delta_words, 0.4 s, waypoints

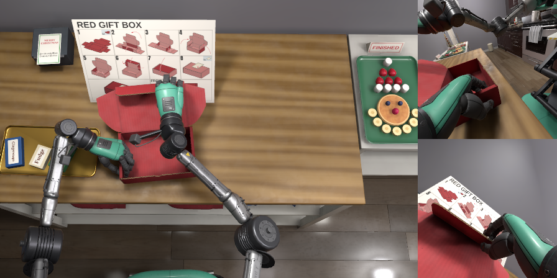R -127 1120 530, -7 73 68, -9 -68 73, 2, tips 15 34 124, 23 52 125, 4 52 123, -13 51 122, -27 53 108. L -267 1268 306, 20 88 -42, -98 22 -2, 2, tips 19 -42 122, 26 -61 125, 4 -58 124, -13 -56 122, -27 -56 109. Base. Camera 2164, 0 95 31, 100 0 0

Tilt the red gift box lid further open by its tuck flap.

R up 20 near 5 tipnear 5 tipright 1 open 28t500490500i499519500m500517502r500517499l499517501 L down 4 tipaway 0 close 2t500469481i494520492m501508496r501503499l500500500 B500500500
